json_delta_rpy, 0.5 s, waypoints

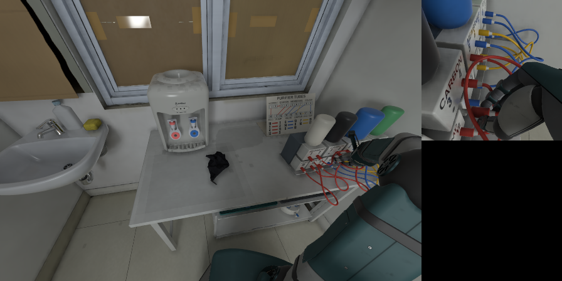R 577 -319 875, 49 29 -82, 16 -96 -24, 5, tips 14 35 124, 22 58 126, 4 52 124. Base. Camera 22 190 1397, 73 15 -66, 20 -98 0

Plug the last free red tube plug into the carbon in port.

{"arm": {"position": {"x": 7.6, "y": 4.2, "z": 0.3}, "rotation": {"roll": 0.7, "pitch": -0.9, "yaw": -1.0}, "grip": 0.00, "thumb": {"thumb_x": 2.8, "thumb_y": 14.4, "thumb_z": -4.7}, "index": {"index_x": -1.2, "index_y": -11.7, "index_z": -4.6}, "middle": {"middle_x": 0.4, "middle_y": -3.8, "middle_z": -2.0}}, "base": {"forward": -0.1, "left": 0.0, "turn_left": 0.0}}
